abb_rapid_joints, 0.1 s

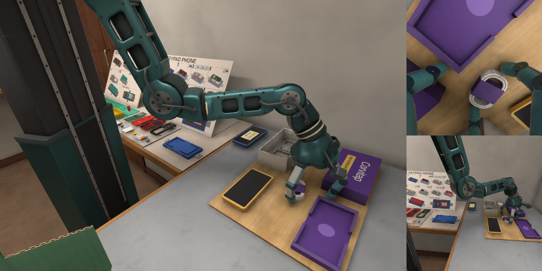R joints -10 12 83 -15 -57 -157, 514 54 874, 0 -1 -100, -99 16 0, 89, tips 0 -53 152, 46 26 153, -46 26 153. Torso joints 811. Base. Camera 419 -413 1276, -30 82 -48, 95 30 -7
MoveAbsJ [-10.3,12.0,82.6,-15.0,-57.0,-156.9], vmax, fine, tool0;
g_MoveTo 89.3;
Set_thumb [0.0,-52.9,152.2];
Set_index [45.9,26.5,152.6];
Set_middle [-45.9,26.5,152.6];
Set_torso [811.0];
Set_base [0.0,0.0,0.0];

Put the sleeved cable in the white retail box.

MoveAbsJ [-10.3,12.0,82.5,-15.0,-56.9,-156.8], vmax, fine, tool0;
g_MoveTo 84.1;
Set_thumb [0.0,-48.9,152.2];
Set_index [42.9,25.0,152.6];
Set_middle [-42.9,25.0,152.6];
